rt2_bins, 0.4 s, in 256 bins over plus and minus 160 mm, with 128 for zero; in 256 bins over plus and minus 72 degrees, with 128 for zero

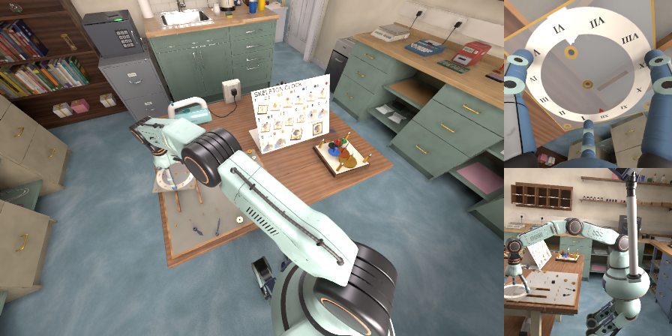R 574 328 39, 0 0 -100, -34 94 0, 142, tips 0 -81 147, 71 43 146, -71 42 147. Base. Head -24 55. Camera 40 180 679, 52 -23 -82, -41 -91 0

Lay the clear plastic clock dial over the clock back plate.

0 134 130 129 128 128 152 15 128 128 128 128 127 128 128 127 128 128 128 128 128 128
